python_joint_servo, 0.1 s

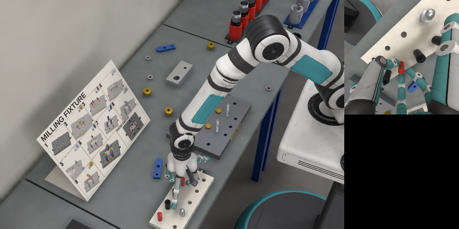R joints -38 41 110 0 29 45, 447 306 55, 0 0 -100, 99 -12 0, 27, tips 0 -21 147, 113 -36 129, 12 17 147, -13 17 146, -111 -36 131. Torso joints 772. Base. Camera 43 1153 1497, 30 -58 -76, -90 -43 -2
arm.servo_j([-0.668, 0.709, 1.921, -0.001, 0.513, 0.785])
arm.gripper.move(0.027)
arm.move_thumb(0.000, -0.021, 0.147)
arm.move_index(0.113, -0.036, 0.129)
arm.move_middle(0.012, 0.017, 0.147)
arm.move_ring(-0.013, 0.017, 0.146)
arm.move_little(-0.111, -0.036, 0.131)
torso.move(0.772)
base.move(0.000, 0.000, 0.000)

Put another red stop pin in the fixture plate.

arm.servo_j([-0.667, 0.714, 1.922, 0.002, 0.504, 0.781])
arm.move_index(0.113, -0.036, 0.130)
arm.move_ring(-0.012, 0.017, 0.147)
arm.move_little(-0.113, -0.037, 0.128)
